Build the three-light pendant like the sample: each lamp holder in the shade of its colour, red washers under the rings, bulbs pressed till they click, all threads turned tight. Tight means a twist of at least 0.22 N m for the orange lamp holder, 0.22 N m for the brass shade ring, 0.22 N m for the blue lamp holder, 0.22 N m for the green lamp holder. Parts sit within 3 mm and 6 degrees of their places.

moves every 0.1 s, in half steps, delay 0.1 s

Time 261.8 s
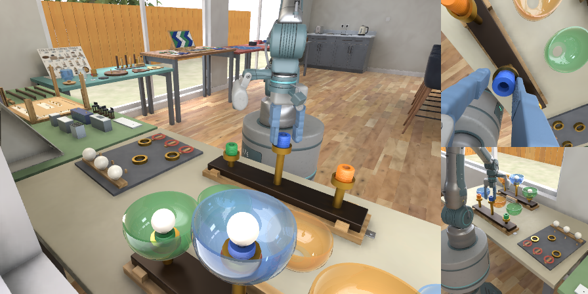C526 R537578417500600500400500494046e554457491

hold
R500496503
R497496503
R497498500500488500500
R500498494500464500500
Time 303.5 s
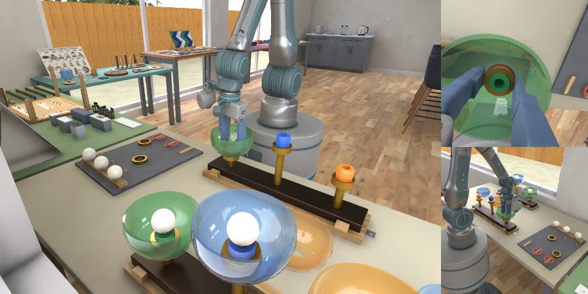C526 R504596448495600505430493571054e543458493

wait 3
R504498507500526500500
R512498511500554500500
R519498512500580500500
R523498511499598499500
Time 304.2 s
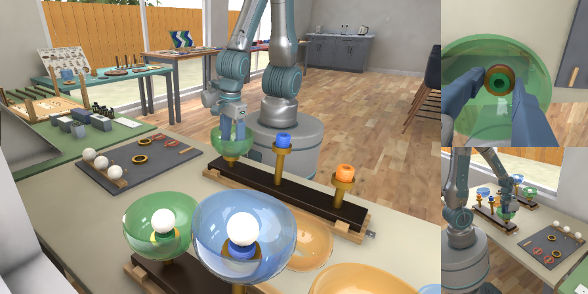C526 R505596449496600506445493583054e544458493

R527498507499606499500
R527498501499606499500
R525498497497606497500
R525500491496608499500
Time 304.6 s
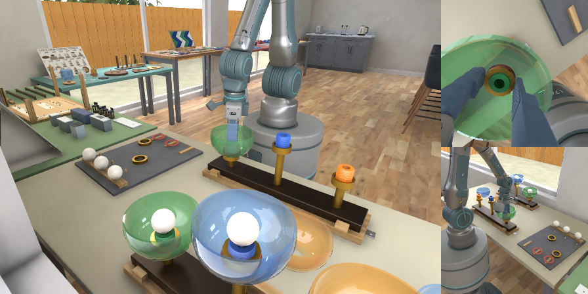C526 R510596450500600507519493598054e545457493

R524498487496608499500
R519498483496608499500
R514498480497608500500
R511498477497608500500
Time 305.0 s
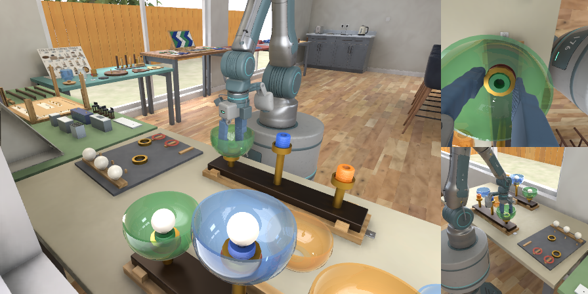C526 R514596447505600504584493553054e545457493

R505498477497608500500
R500498477497608500500
R494498477497608500500
R490498479497608500500
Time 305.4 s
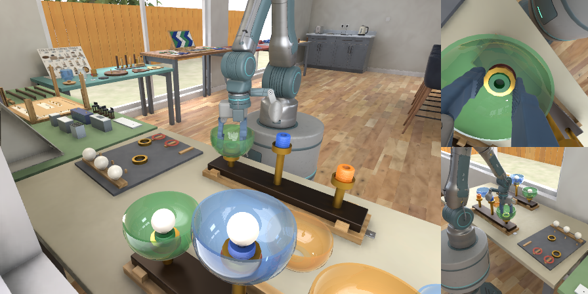C526 R515596441507600499597494475054e545458492

R486498483497608500500
R483498486499608501500
R479498491499608501500
R477498495497608500500
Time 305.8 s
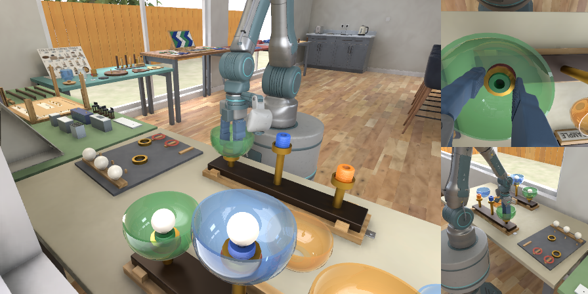C526 R512596437503600495548494412054e544458490

R476498502499608501500
R477498506499604501500
R485498507499578501500
R490498507499550501500
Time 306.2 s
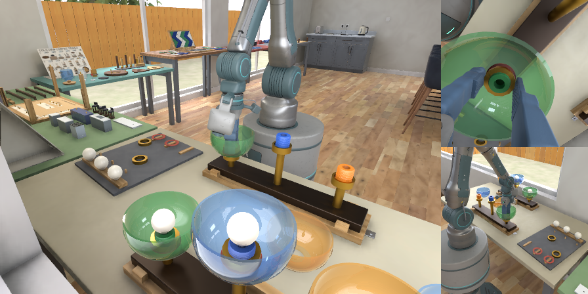C526 R506596436498600494470494405054e543458490

R494498506499538501500
R494498506499536501500
R494498506499536501500
R495498509499542501500
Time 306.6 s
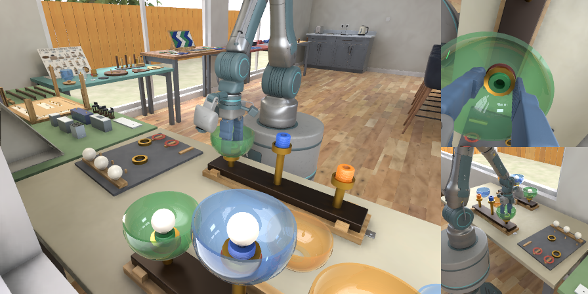C526 R504597437496600495441494420054e542459490

R492498514499566501500
R489498520499592501500
R492498526499606501500
R496498527499602501500
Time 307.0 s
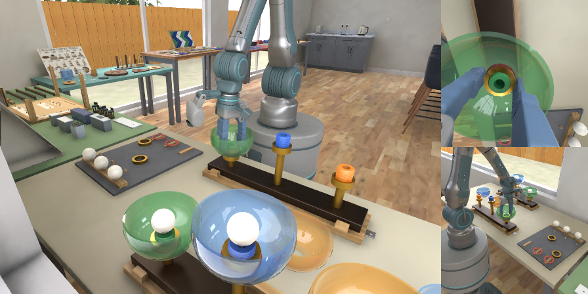C526 R502597440495600497410494457054e542458490

R500498520499572501500
R500498511501538501500
R502498507501522501500
R502498507501518501500
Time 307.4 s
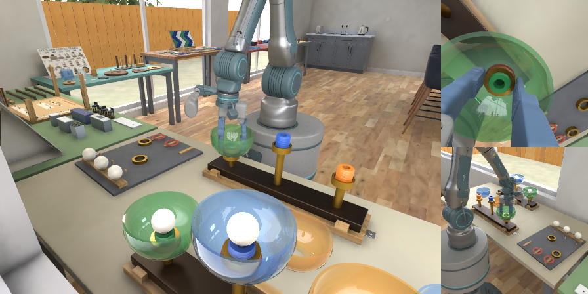C526 R502597444494600500401494511054e542458491

R502498507500518500500
R502498507500518500500
R502498504501512501500
hold
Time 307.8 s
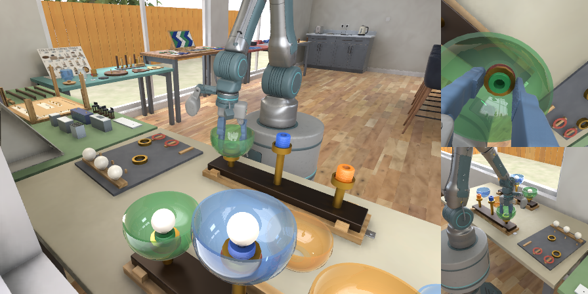C526 R502597445494600501403494525054e542458491

hold
R501498501499500501510
R500498503499500501507
hold
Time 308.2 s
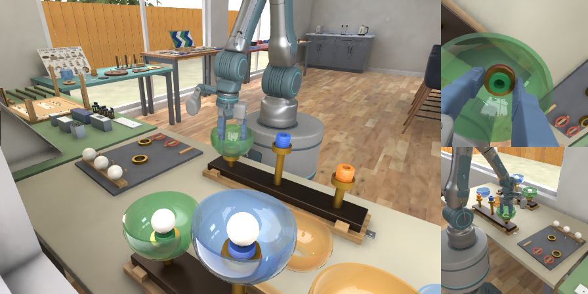C526 R502597445494600501404494527054e542458491

R501498501
hold
R501496501
R500494500500496500500
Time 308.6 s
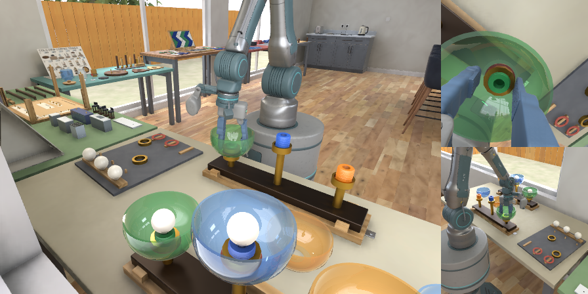C526 R502597445493600501404493527061e543458492

R497492494500474500500
R497492489500448500500
R500494483501418501500
R504496476501398501500
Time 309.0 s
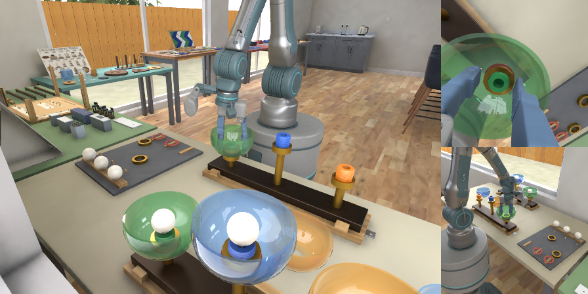C526 R501596443493600500400493507061e543458492

R511498474500390500500
R517498477500388500500
R521498481500388500500
R525498485500388500500
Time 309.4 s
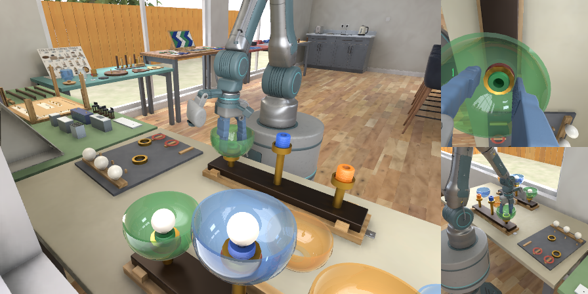C526 R503596438495600496426494433061e543458490

R528498491500388500500
R531498497500388500500
R530498504499388499500
R529498511499388499500
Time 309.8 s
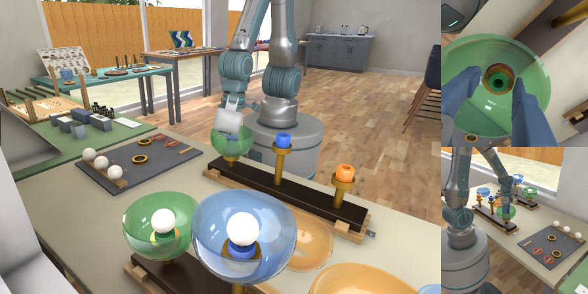C526 R509596435499600494502494400061e544458490

R526498516500388500500
R524498521501388501500
R519498524503388500500
R513498527501388499500
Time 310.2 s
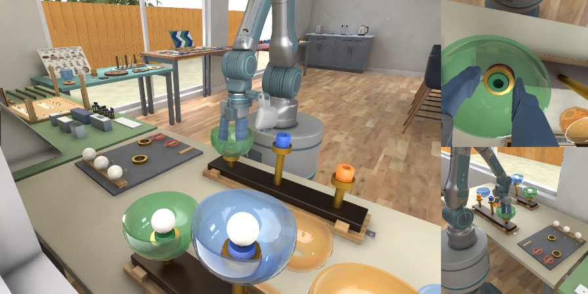C526 R514596438504600496576494435061e545458492

R508498530500388500500
R502498532500388500500
R495498531501388501500
R489498529501388501500
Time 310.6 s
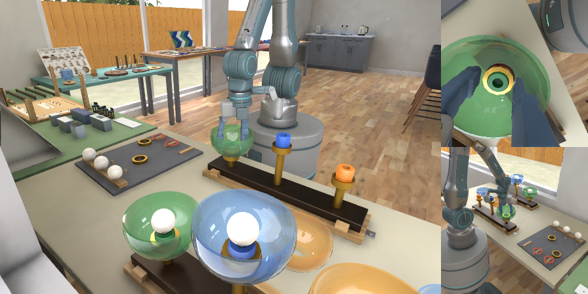C526 R516596444506600500599494514061e546457493

R486500526501388501500
R482502522501392501500
R480504515501410501500
R483504506501434501500
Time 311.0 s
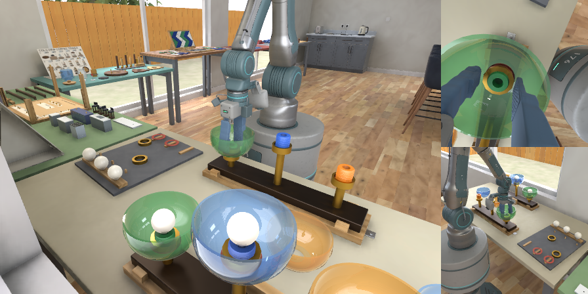C526 R513596449503600505555494583061e545457494

R490502502501464501500
hold
hold
R501496501500500500484
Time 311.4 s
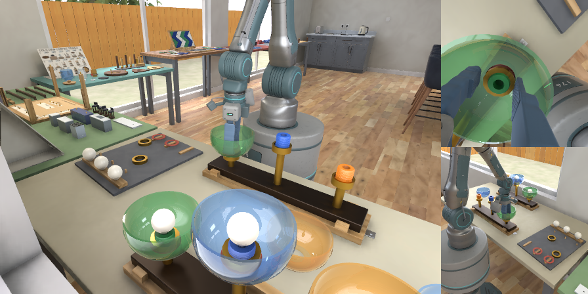C526 R510597450502600506526494596061e544457493

hold
hold
hold
R501498501500506500500
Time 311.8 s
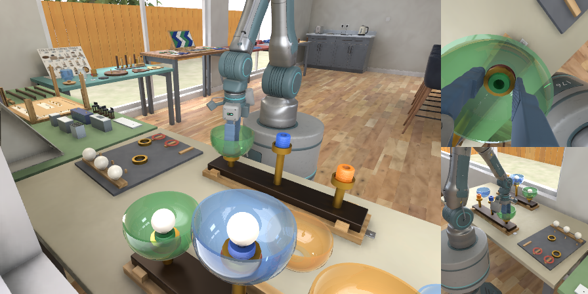C526 R510597450502600506526494596054e544457493

R506498500500526500500
R513498495500552500500
R517498491500582500500
R520498485499602499500
